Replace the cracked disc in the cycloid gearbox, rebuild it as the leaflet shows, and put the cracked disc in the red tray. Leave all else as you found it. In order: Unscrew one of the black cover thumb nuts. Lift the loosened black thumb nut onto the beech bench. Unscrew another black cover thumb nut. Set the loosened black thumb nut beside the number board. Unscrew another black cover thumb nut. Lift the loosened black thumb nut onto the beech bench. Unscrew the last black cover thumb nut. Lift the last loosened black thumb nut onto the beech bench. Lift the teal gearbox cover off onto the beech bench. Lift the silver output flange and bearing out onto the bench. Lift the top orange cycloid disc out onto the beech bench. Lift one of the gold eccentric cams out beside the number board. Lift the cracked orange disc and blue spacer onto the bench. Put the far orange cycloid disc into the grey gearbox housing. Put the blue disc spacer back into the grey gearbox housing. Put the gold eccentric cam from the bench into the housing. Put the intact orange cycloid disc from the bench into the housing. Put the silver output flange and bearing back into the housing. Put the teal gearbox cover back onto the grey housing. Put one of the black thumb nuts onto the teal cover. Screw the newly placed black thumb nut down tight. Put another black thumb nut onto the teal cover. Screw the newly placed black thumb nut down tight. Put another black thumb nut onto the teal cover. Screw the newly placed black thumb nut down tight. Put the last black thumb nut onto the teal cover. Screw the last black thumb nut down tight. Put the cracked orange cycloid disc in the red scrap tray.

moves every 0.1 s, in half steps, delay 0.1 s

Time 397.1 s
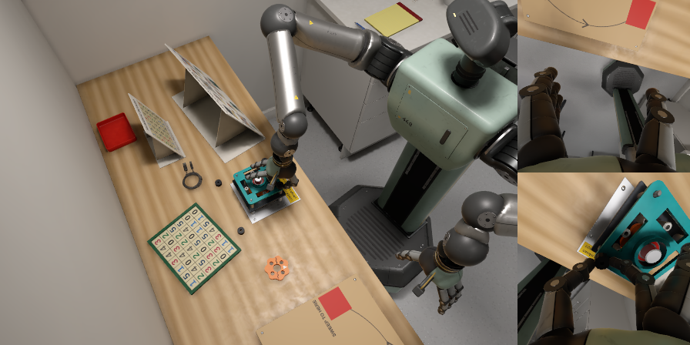C559 R509771408495600503412494546019t500478645i523603628m500515647r477603629e511666473 L595732317500600500440500580126t500576645i523426647m500426647r477426647e669649312

R502498502502618500500e495516491
R504498502502620500500
R504498502500620502500
R502498502500620502500e491518505
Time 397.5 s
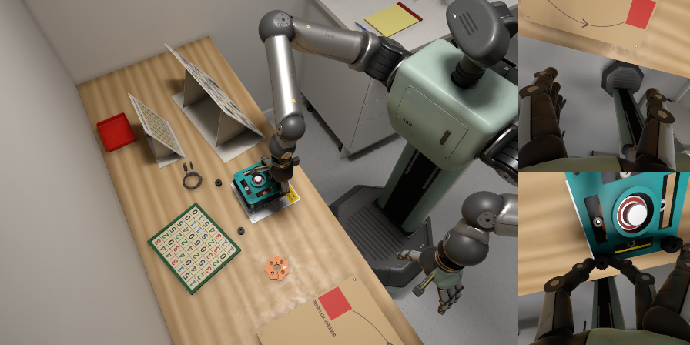C559 R510771408499600506480494598019t500478645i523603628m500515647r477603629e510670472 L595732317500600500440500580126t500576645i523426647m500426647r477426647e669650312

R502498502500620500500
R502498502500620500500e497504506
R502498500500620500500e501498506
R502498500500616500500
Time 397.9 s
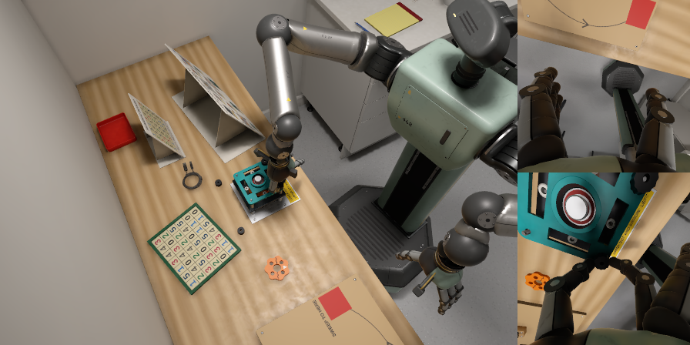C559 R510771408503600505564495576019t500478645i523603628m500515647r477603629e508673474 L595732317500600500440500580126t500576645i523426647m500426647r477426647e669649312

R502498500500620500500
R500498502500618500500e495516516
R500498502500620500500e499502514
R502498500500618500500e501494510
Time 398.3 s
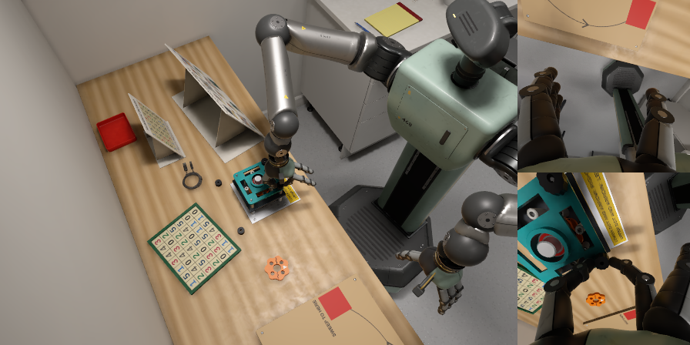C559 R510771407505600501600495498019t500478645i523603628m500515647r477603629e507676477 L595732317500600500440500580126t500576645i523426647m500426647r477426647e669650312

R502498500500618500500
R500498502500618500500
R500498502500620500500e497512506
R500498502500620500500e502494500
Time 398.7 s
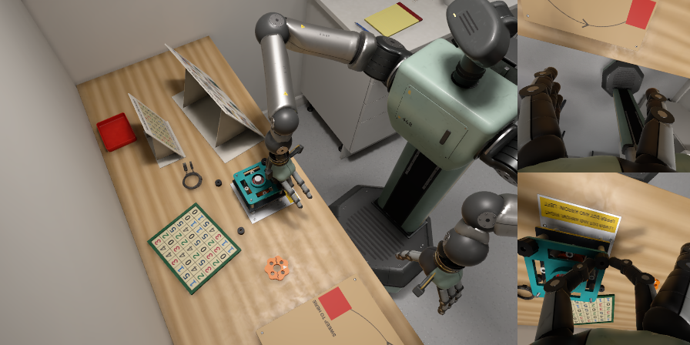C559 R510771407503600497563496422019t500478645i523603628m500515647r477603629e507677480 L595732317500600500440500580126t500576645i523426647m500426647r477426647e669650312

R500498502500618502500e502490496
R500498502500618502500
R500498502500620500500e501494490
R500498504498620500500e505486488
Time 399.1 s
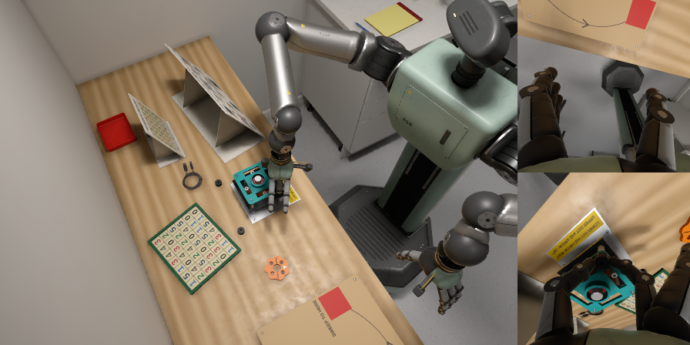C559 R510771407498600496479495402019t500478645i523603628m500515647r477603629e507677480 L595732317500600500440500580126t500576645i523426647m500426647r477426647e669649312

R502498504500612500500
R502498502500570500500
R502498502500526500500
R502498502
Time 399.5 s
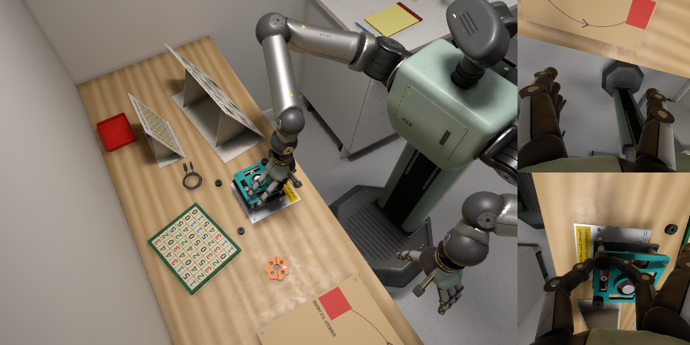C559 R509771407495600498419495442019t500478645i523603628m500515647r477603629e507676478 L595732317500600500440500580126t500576645i523426647m500426647r477426647e669650312

hold
Rt500501500m500498500
Rt500501500m500499500
R502498502500492500500t500499500m500500499
R502498500500450500500m500500499e502490502
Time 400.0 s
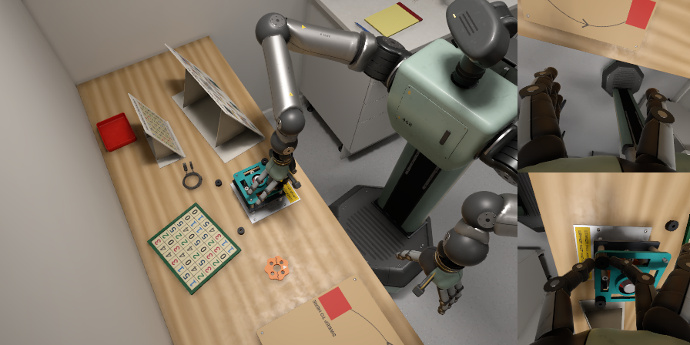C559 R509771407495600498417495444021t500477645i523603628m500516648r477603629e507676478 L595732317500600500440500580126t500576645i523426647m500426647r477426647e669650312

R502496500500406500500t500499500
R504494500500386500500t500499500m500501500e506484505
R504494502500384500500t500497500m500503500
R504494500500380500500t500494500m500508500
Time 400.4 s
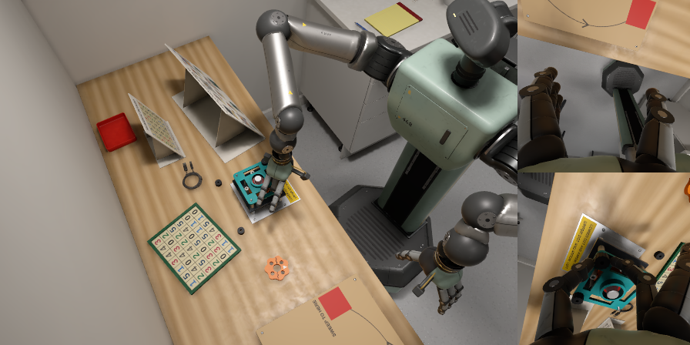C559 R510771407497600496461495408023t500476645i523603628m500517647r477603629e508673479 L595732317500600500440500580126t500576645i523426647m500426647r477426647e669650312

R504496502500380500500t500494499m500510499e504488496
R502498502500382500500t500496499i500499501m500507499
R502498502500380500500t500499500e505484488
R504498502500380500500t500501500
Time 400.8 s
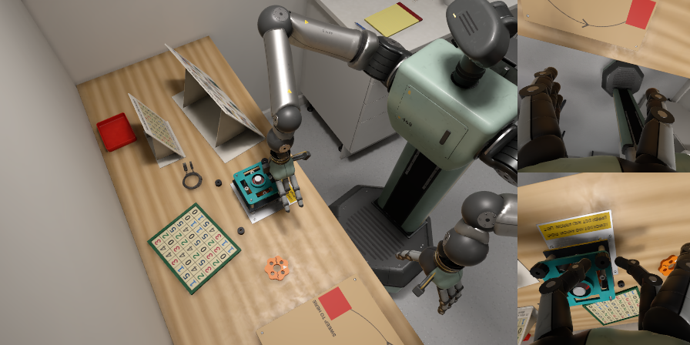C559 R510770407502600496547496412037t500471645i523603628m500526647r477603629e509671479 L595732317500600500440500580126t500576645i523426647m500426647r477426647e669650312

R504498502500380500500t500502500
R502500502500380500500e499500484
R502498502500380500500m500499500
R502498504500380500500
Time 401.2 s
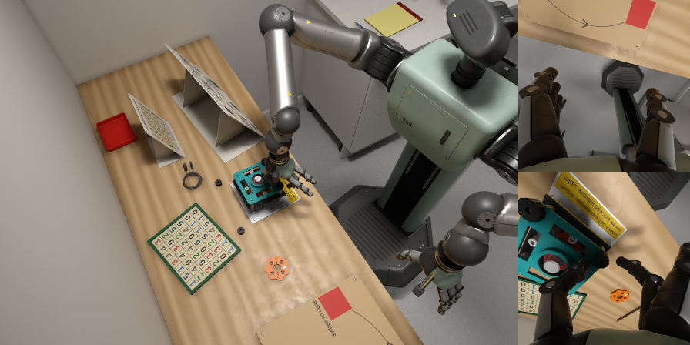C559 R511770407504600499598496481037t500472645i523602629m500527646r477603629e510669477 L595732317500600500440500580126t500576645i523426647m500426647r477426647e669650312

R502498504500382500500e504494480
R500500504500382500500
R500500502500380500500
R500498502500382502500e504490482
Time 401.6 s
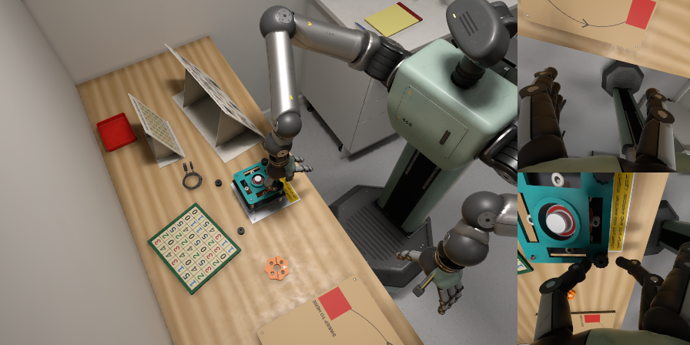C559 R510770408504600504576495565036t500472645i523602629m500526646r477603629e511667473 L595732317500600500440500580126t500576645i523426647m500426647r477426647e669650312

R502498502500382502500e499500490
R500500502500382500500
R500500502500382500500
R500498502500380500500e500500500
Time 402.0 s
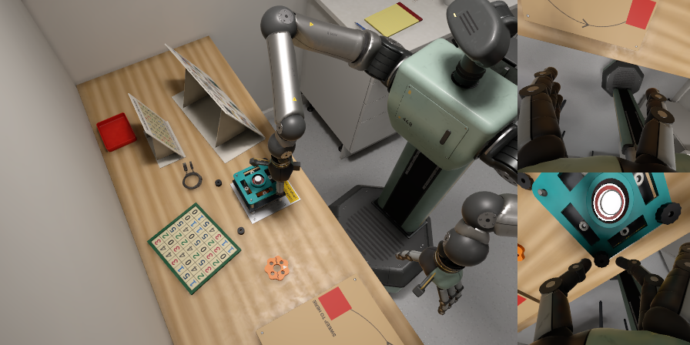C559 R510770408499600506499494600036t500472645i523602629m500526646r477603629e511665471 L595732317500600500440500580126t500576645i523426647m500426647r477426647e669650312

R500498502500382500500
R500500502500380500500e497506506
R500502500500382500500e495510508
R500504500500382500500
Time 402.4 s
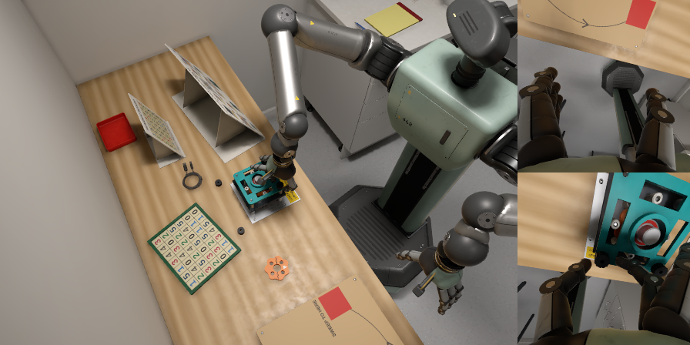C559 R510770408495600504421494561036t500472645i523602629m500526646r477603629e512665472 L595732317500600500440500580126t500576645i523426647m500426647r477426647e669650312

R500504500500390500500
R502502500500428500500
R502498500500476500500
hold
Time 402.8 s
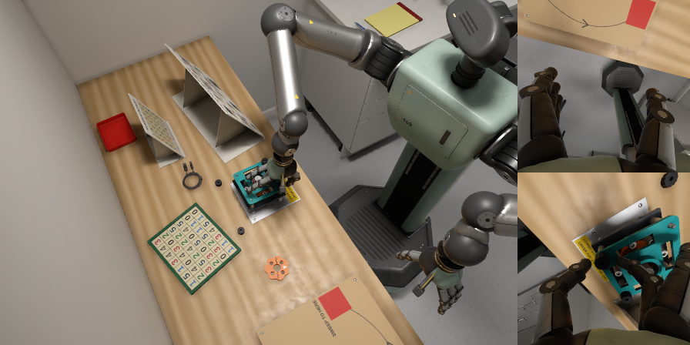C559 R509771408494600500401494491036t500472645i523602629m500526646r477603629e512665474 L595732317500600500440500580126t500576645i523426647m500426647r477426647e669650312

hold
R502500502t500507500i500501499m500491500
Rm500488501
Rm500488500
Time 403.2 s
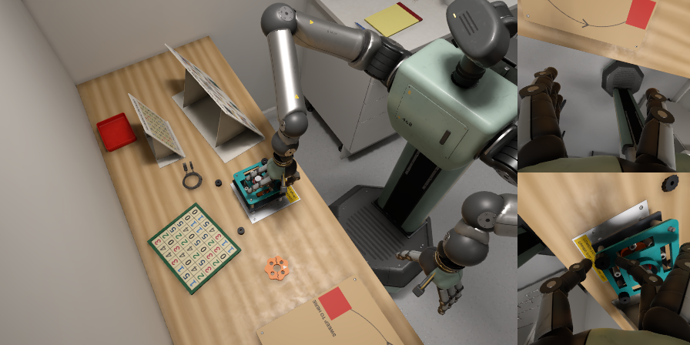C559 R509771408494600500401494490030t500475645i523603629m500522646r477603629e512665474 L595732317500600500440500580126t500576645i523426647m500426647r477426647e669650312

Rt500503500m500493500
Rt500502500m500494499
Rt500503500m500491498
Rt500504499m500488497
Rt500505499m500486496
Rt500506498m500484494
Rt500507498m500483493
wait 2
R502498504500548500500
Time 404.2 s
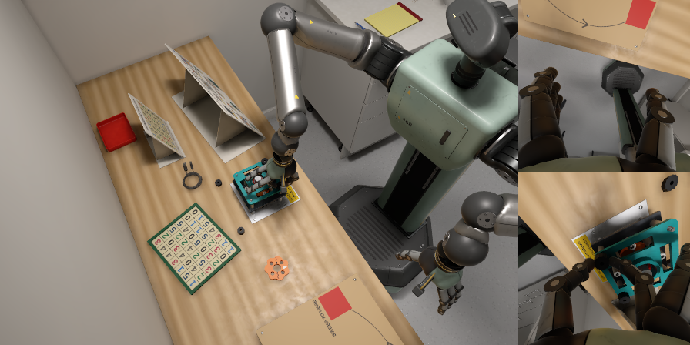C559 R509771408494600500401494490019t500478645i523603628m500515648r477603629e512665474 L595732317500600500440500580126t500576645i523426647m500426647r477426647e669650312

R502498504500598500500e495510491
R502500504500620500500
R502500504500620500500t500502499m500498498
R504498504500618500500t500504499m500497498e492518495
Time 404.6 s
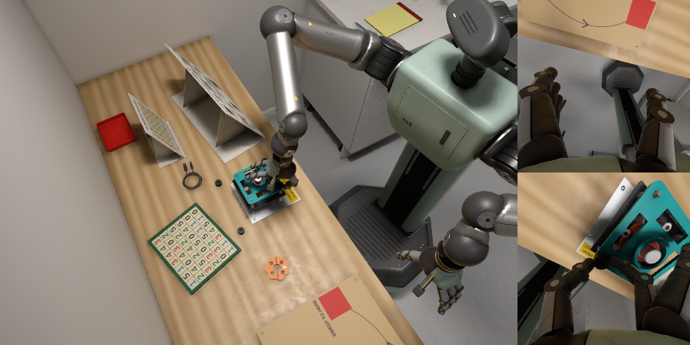C559 R509771408495600503412494547019t500477645i523603628m500514647r477603629e511667473 L595732317500600500440500580126t500576645i523426647m500426647r477426647e669650312

R504498502500618500500t500506498m500496497
R502498502500618502500t500507497m500494496
R502500502500620502500t500509497m500491496e494516499
R502498502500620500500t500510496m500489496
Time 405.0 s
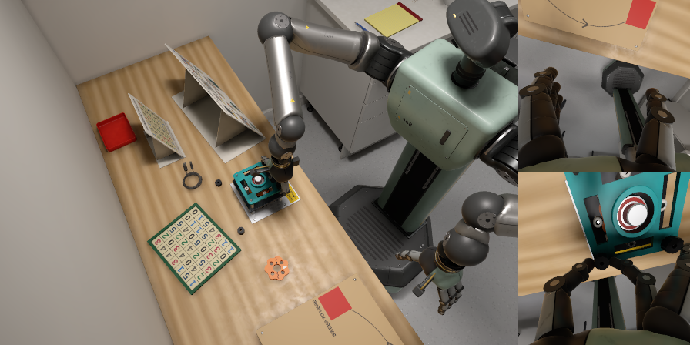C559 R510771408499600506480494598020t500477645i523603628m500515646r477603629e509671473 L595732317500600500440500580126t500576645i523426647m500426647r477426647e669650312

R502498502500620500500e498506504
R502498502500618500500e499500506
R502496502500618500500t500501500m500497500
R502498502500620500500t500501501m500495500e495516512
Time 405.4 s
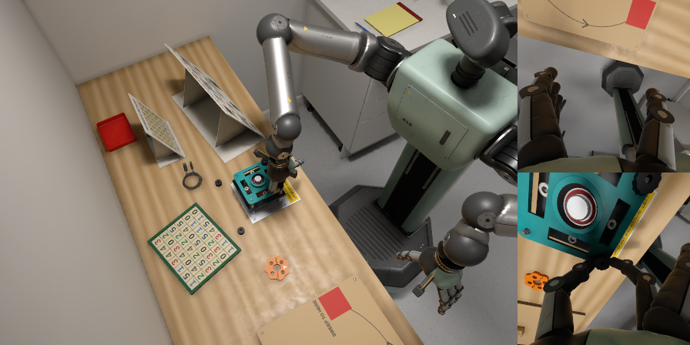C559 R510771408503600505563495577019t500478644i523603628m500515646r477603629e508673474 L595732316500600500440500580126t500576645i523426647m500426647r477426647e669650312

R502498502500618500500m500492500
R502498500500616500500t500503501m500489499e499502510
R500500500500618500500t500505500m500487497e501496510
R500500500500622500500t500507499m500486495
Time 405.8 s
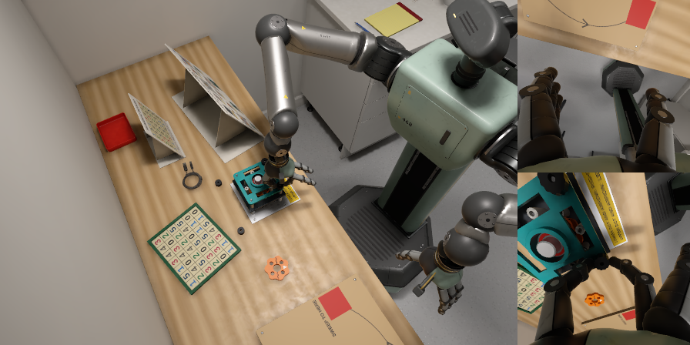C559 R511771408505600501600495500021t500477646i523603628m500515648r477603629e507675477 L595732317500600500440500580126t500576645i523426647m500426647r477426647e669650312

R498500502500620500500
R498500502500618500500e495516512
R498500502500618500500t500503497m500498497e502496500
R498500502500618500500t500503496m500500497e502492500
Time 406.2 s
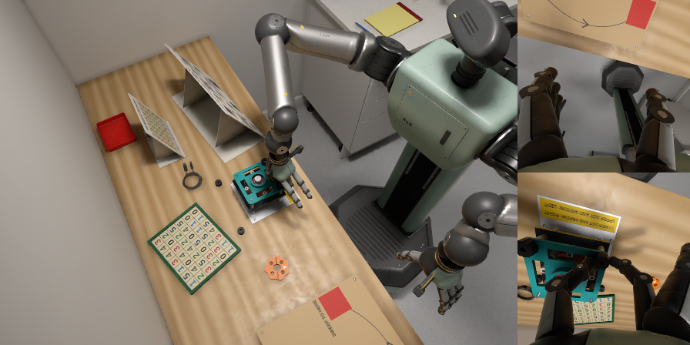C559 R510771407503600496562495422020t500478646i523603628m500515649r477603629e507678480 L595732317500600500440500580126t500576645i523426647m500426647r477426647e669650312

R500500502500620502500t500504494
R500498502500620502500t500505495m500495496e501496494
R498498502500618500500m500491496e505484488
R500496502500618500500t500505500m500487496
